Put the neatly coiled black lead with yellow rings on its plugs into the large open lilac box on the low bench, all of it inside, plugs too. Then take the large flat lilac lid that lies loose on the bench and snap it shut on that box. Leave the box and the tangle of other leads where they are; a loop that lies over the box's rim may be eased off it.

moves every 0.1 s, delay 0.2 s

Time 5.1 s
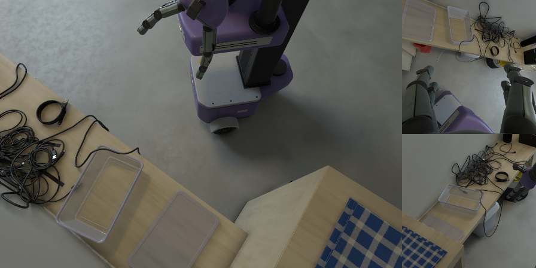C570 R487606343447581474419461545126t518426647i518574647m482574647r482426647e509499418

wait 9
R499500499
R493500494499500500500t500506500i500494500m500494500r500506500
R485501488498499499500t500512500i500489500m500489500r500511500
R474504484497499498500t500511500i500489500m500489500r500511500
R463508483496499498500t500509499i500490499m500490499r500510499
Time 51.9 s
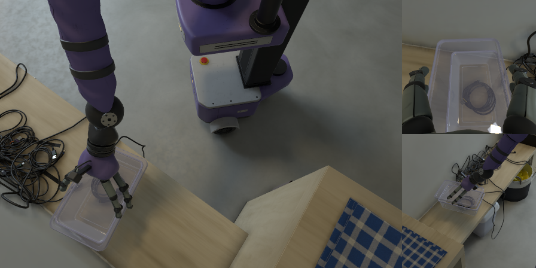C570 R431662271474573437407499537126t518419643i518581643m482587639r482412638e453550360

R498509501m500454513r500550514
R499505501m500453513
Rm500452513r500550513
R501502500m500451513
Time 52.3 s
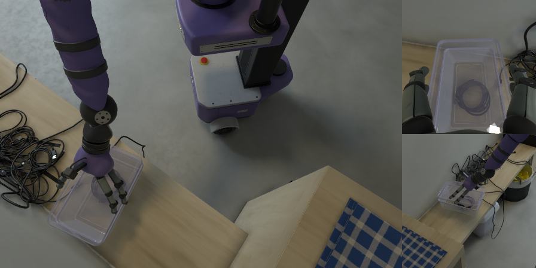C570 R429666272474573437407500537126t518419643i518581643m482588639r482413639e450553361

hold
hold
hold
hold
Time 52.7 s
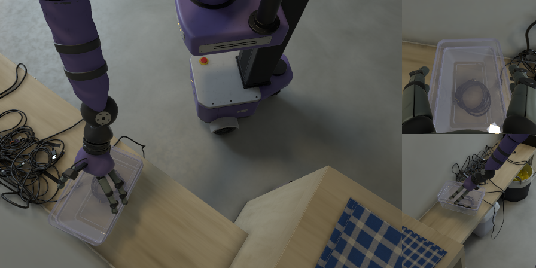C570 R429667272474573437407500537126t518419643i518581643m482587639r482413639e449554361

R501499499
R502499499
hold
R500500499
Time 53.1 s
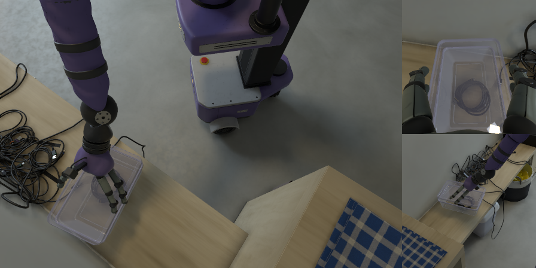C570 R429666272474573437407500537126t518419643i518581643m482587639r482413639e450554361

hold
R498503499500499498500
R494506498499499495500
R493507498499500495500
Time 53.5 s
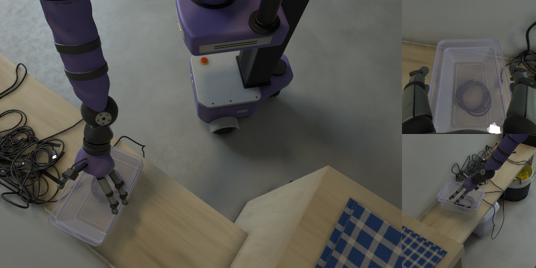C570 R429667272475573437407500537126t518419643i518581643m482587639r482413639e450554361

R497508499
R501506499
R502505500
R501503501
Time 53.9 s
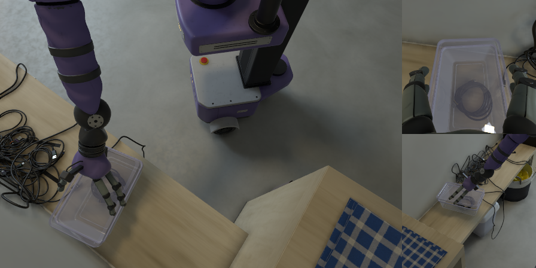C570 R428670271479574436407505536126t518419643i518581643m482587639r482413639e446558362

R502501503
R504500504499500500500
R505500503
R504501502498500500500
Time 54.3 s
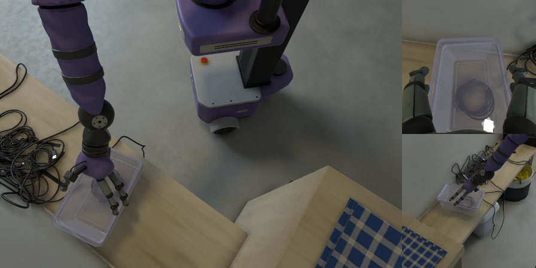C570 R429671272479573435407505537126t518419643i518581643m482588639r482413639e445559362

R504502502498500501500
R504502502m500450513
R505502500
R504503499
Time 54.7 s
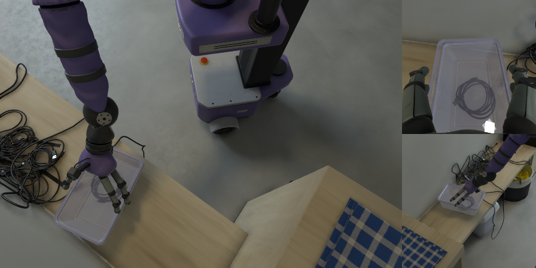C570 R430672273477572434407504537126t518419643i518581643m482588639r482413639e444560363

R505503499500500500500
R505504499500500501500
R504505499500500501500
R503505499501500501500
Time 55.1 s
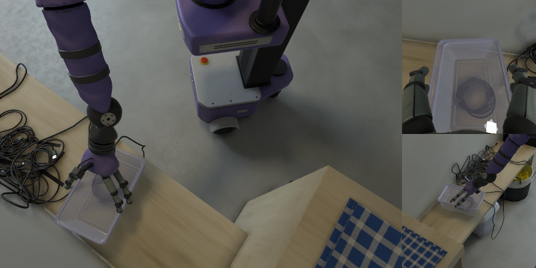C570 R431672272476572434407503537126t518419643i518581643m482588639r482413639e444560363

R503506499t500498498i500502498m500452513r500547512
Rt500492494i500508494m500459511r500540510
R502506501500500499500t500487490i500514490m500468510r500531509
R501505501t500484487i500518488m500478509r500520508
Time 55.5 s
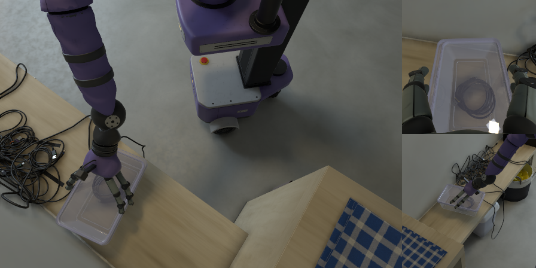C570 R432673272474572435407500537126t518416640i518583641m482588638r482413639e447560360

Rt500488490i500515491m500482510r500515508
Rt500493494m500484509r500512507
Rm500487508r500510506
Rm500490506r500507504
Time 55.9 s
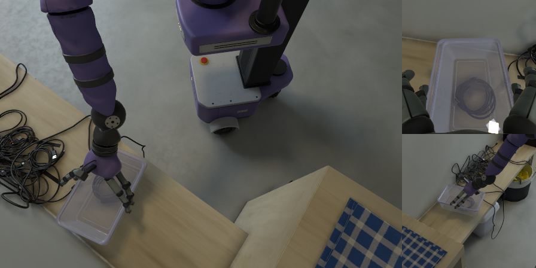C570 R432673272474572435407500537126t518400628i518602629m482590638r482412638e446560360

Rm500492505r500504503
Rm500495504r500501502
Rm500497502r500499500
Rm500499500r500497498
Rm500501499r500495497
Rm500503498r500494496
R501502500m500505497r500494495
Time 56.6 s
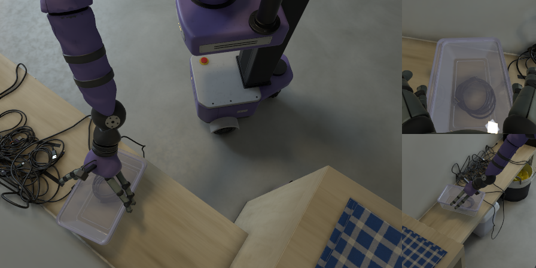C570 R432673272474572435407500537126t518400627i518603629m482592637r482408637e446560360

Rm500505496r500494495
R500500500m500505495r500495495
Rm500505496
Rm500504496r500498498
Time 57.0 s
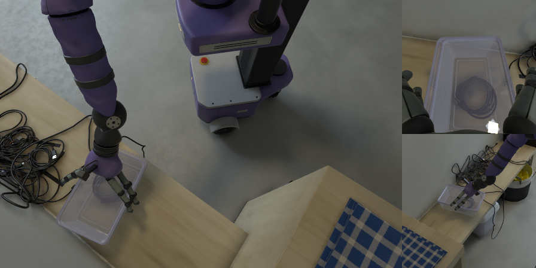C570 R432674272475572435407501537126t518400627i518603629m482598632r482399630e446561360

Rm500503498
R499499501500501501500
R496500502
R495499502
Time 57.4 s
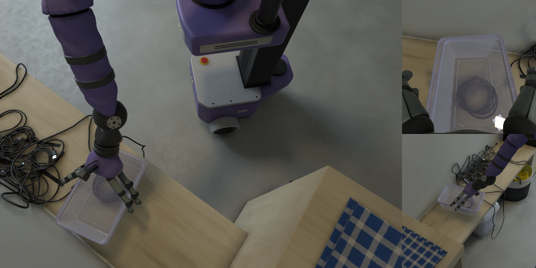C570 R433674272475572435407500537126t518400627i518603629m482602629r482397628e446561360

R495499502
hold
hold
Rt500502502i500498501m500499501r500502501
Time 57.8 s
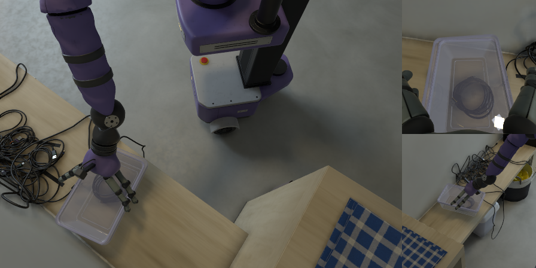C570 R430674273474572435407500538126t518400627i518603629m482603629r482397628e446561361

Rt500507507i500492505m500492505r500508505
Rt500512510i500487508m500487508r500513508
Rt500512509i500488507r500513508
Rt500513509i500489507m500490507r500503503
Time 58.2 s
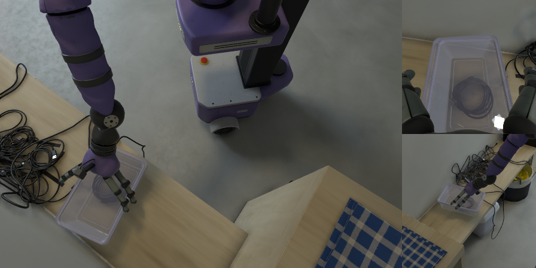C570 R430674273474572435407500538126t518404632i518597632m482598632r482402632e446561361

Rt500505503i500493505m500492505r500496497
Rt500503503i500495504m500496503r500495497
R502500499t500498499i500499501m500496502r500498498
Rt500502501i500495502m500492504r500504503
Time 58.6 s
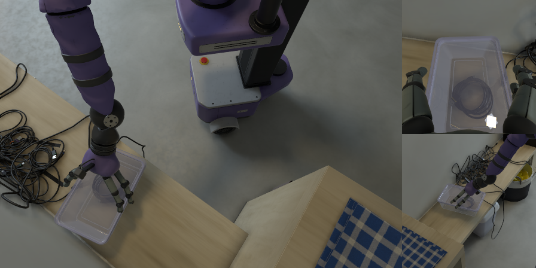C570 R430674273474572435407500538126t518416641i518585640m482587639r482405634e446560361

Rt500507502i500489504m500485506r500510506
Rt500511504i500483506m500480508r500515508
hold
hold
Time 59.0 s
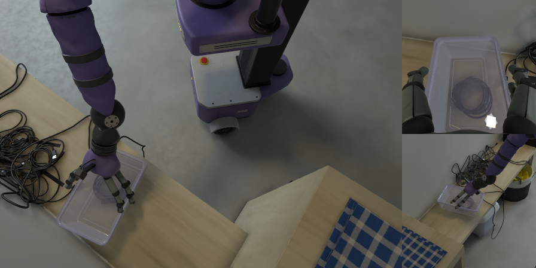C570 R430674273474572435407500537126t518420642i518577643m482584640r482406634e446560361

Ri500496501
hold
Rt500499500i500501500m500484506r500512507
Rt500490497i500517494m500499501r500501501
Rt500492497i500515495m500498502r500515509
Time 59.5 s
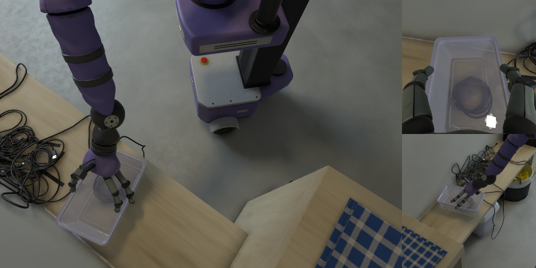C570 R430674273474572435407500537124t518427645i518566647m482583641r482407634e446560361

Rt500495498r500518511
Rt500499500i500503499m500495504r500520512
Rm500492505r500520511
Rm500489506r500521511
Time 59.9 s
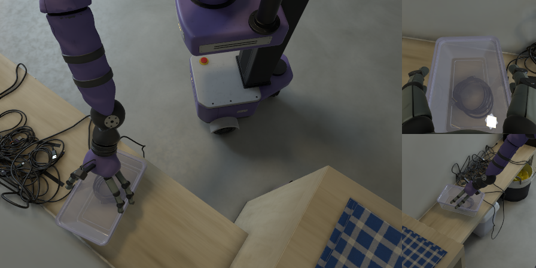C570 R431674273474572435407500537126t518419642i518581642m482588639r482410637e446560361

Rm500487506r500522510
Rm500485507r500523510
R499500499m500484508r500525511
R498499498m500483508r500526511
R498499497m500481509r500527511
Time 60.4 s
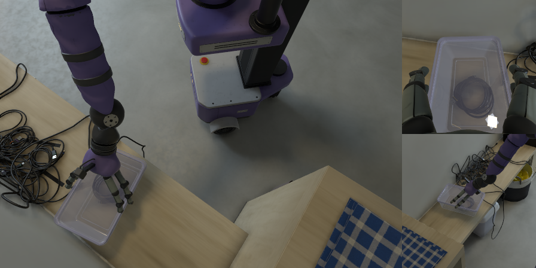C570 R431673273475572435407501537126t518419643i518581642m482589639r482412639e446560361

R497500497m500479509r500527510
R498500497m500477510r500528510
R498500498501500500500m500475510
R498501499m500472511r500529510
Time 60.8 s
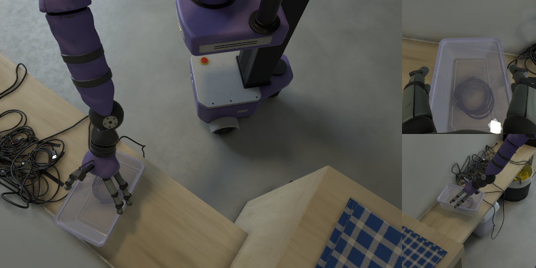C570 R430673272474572435407500537126t518419643i518581642m482590638r482414640e446560360

R499502500501500500500m500471512r500530510
R499503500502500500500m500469512r500531510
R500503500t500494496i500506496m500475509r500525507
Rt500489491i500512492m500482506r500518504
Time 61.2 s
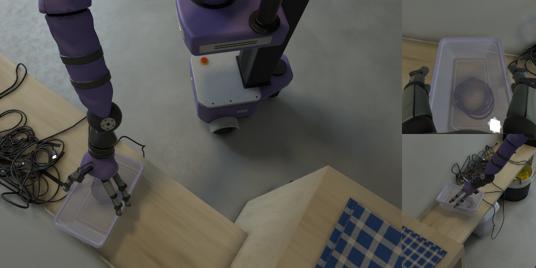C570 R430674271475573436407501537126t518419643i518581642m482589638r482414640e447560359

Rt500484487i500517489m500491504r500508503
Rt500486488i500516489m500497502r500502501
Rm500500501r500499501
Rm500502500r500497499
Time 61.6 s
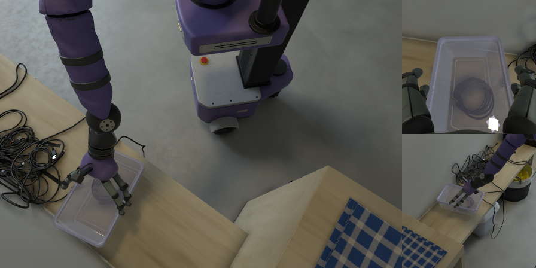C570 R430674271475574437407500537126t518408634i518592636m482589637r482413638e447560359

Rm500504498r500495498
R500500500m500505497r500493496
Rm500508495r500491494
Rm500508494r500492494
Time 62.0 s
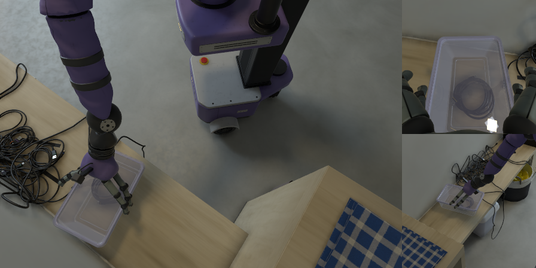C570 R430674271475574437407500537126t518400627i518600630m482593636r482407636e448560359

Rm500506495r500494495
hold
R500499500
hold
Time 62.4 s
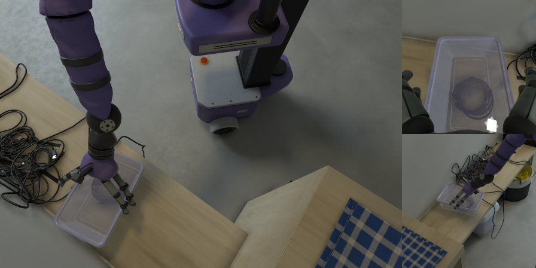C570 R429675271475574437407500537126t518400627i518600630m482601630r482399630e447560359

R499500500
R499498501
R500494502
R500491503t500506505i500494503m500494503r500506503
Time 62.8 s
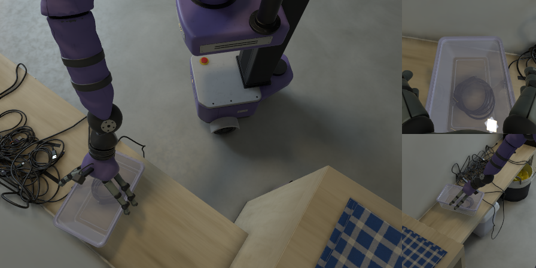C570 R430674271475573437407500537126t518400627i518600630m482602629r482398629e448560359

R501489503t500511509i500488507m500488507r500512507
R503489502t500512510i500487508m500487508r500513508
R503491499499501500500t500511509i500488509m500488509r500512509
R503493497t500510508i500489508m500488509r500512509
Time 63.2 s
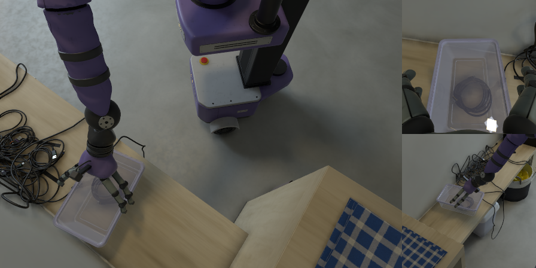C570 R430670272475573437407500537126t518408634i518592635m482593634r482407634e448556360

R502496498t500511507i500488507m500488508r500512508
R501497499t500511506i500486505m500485506r500515506
R500499500t500510504i500488504m500487504r500513504
R500501500t500507502i500492502m500496502r500504502
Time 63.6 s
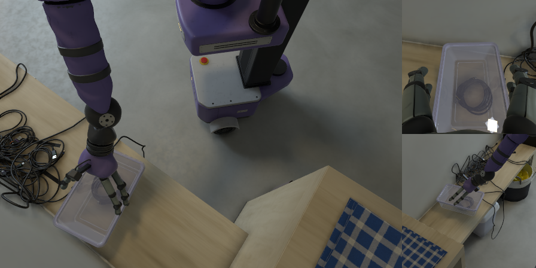C570 R431668272474573437407500538126t518421644i518578644m482580644r482420644e450555360

Rt500505501m500496501r500504501
R500501500t500495498i500495501m500494501r500506501
R500502500t500495499i500499500m500499500r500501500
R500503500t500502500i500501500m500500499r500500499
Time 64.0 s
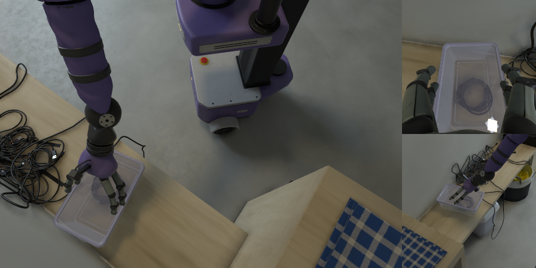C570 R431668271474573437407500538122t518430647i518568647m482570647r482430647e449555360

R501503501t500506502i500497501m500497501r500503501
R500504500t500510503i500489503m500488503r500512503
R501505499t500501500i500500499m500499500r500501500
R501507499t500500499i500504499m500503499r500496499
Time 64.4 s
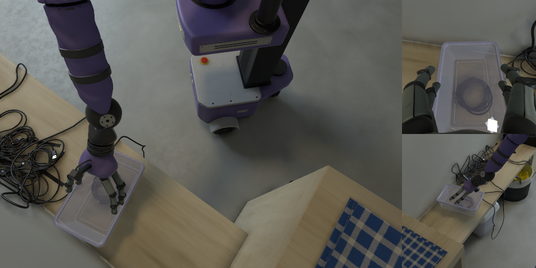C570 R431670272474573437408500538119t518431647i518566648m482566647r482434647e449557360

R501512500i500507498m500504498r500495498
R501516500m500504499r500494498
R501519500r500493498
R501521500m500504499r500492498
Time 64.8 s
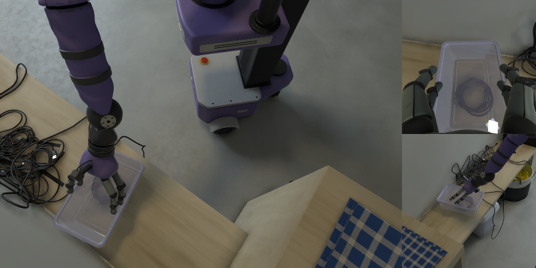C570 R431670272474572436407500538119t518432647i518567647m482566647r482436647e448558360

Rm500505499r500491498
hold
Rm500507499r500491499
Rr500491499
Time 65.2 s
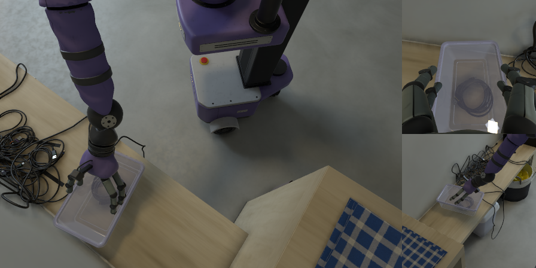C570 R430670272473572436408500538120t518432647i518568647m482565647r482435646e448558360

R502517500m500507499r500489498
R502511500m500507499r500487497
R501501500
R500490501m500507499r500490497
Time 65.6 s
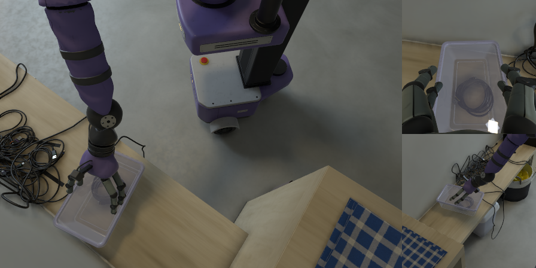C570 R431670271474573436407500538120t518432647i518568647m482566647r482435647e448557360

R501475502t500495500i500505500m500508499r500488497
R503465506t500491498i500511498m500507498r500490497
R505463511t500486494i500515494m500509495r500493496
R508464517t500482490i500516490m500512491r500492493
